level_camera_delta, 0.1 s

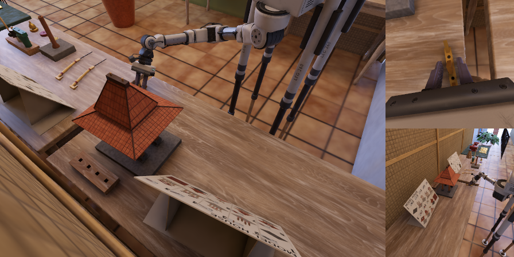R -270 745 863, -27 81 -51, -89 -1 46, 29. Base. Camera 776, 0 78 62, 100 0 0

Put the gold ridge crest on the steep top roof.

R499502498 B500500500
